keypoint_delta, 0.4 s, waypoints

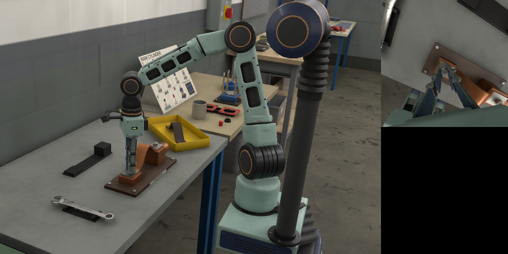R -156 634 1221, 0 100 -1, -33 1 94, 18. Base. Camera 704, 2 37 93, 100 -7 0

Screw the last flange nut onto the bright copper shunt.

R499502500472500512529500489 B500500500
